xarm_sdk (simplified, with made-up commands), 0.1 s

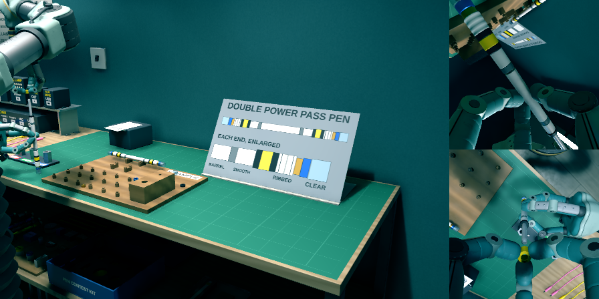R 464 143 243, 1 0 -100, -16 99 0, 10, tips 0 -13 131, 12 7 132, -11 6 131. L 456 143 117, 53 -85 1, 85 53 0, 5, tips 0 16 147, 5 -6 143, -6 -6 143. Base. Camera -281 -974 446, 82 50 -29, 52 -85 0
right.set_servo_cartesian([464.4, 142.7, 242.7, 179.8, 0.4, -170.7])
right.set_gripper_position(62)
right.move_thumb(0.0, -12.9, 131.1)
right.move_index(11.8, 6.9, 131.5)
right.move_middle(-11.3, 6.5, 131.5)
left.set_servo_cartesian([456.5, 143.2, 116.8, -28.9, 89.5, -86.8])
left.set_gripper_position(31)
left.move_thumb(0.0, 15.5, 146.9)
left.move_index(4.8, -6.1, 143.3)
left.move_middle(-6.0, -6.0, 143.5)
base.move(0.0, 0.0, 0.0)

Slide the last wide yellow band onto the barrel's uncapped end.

right.set_servo_cartesian([465.5, 142.5, 231.4, 179.8, 0.3, -170.7])
right.set_gripper_position(0)
right.move_thumb(0.0, -10.4, 129.5)
right.move_index(9.7, 5.6, 130.2)
right.move_middle(-9.1, 5.3, 130.1)
left.set_servo_cartesian([456.6, 143.8, 113.5, -79.5, 89.5, -137.4])
left.set_gripper_position(0)
left.move_thumb(0.0, -4.3, 135.9)
left.move_index(-9.5, 5.4, 132.5)
left.move_middle(9.1, 5.3, 132.3)
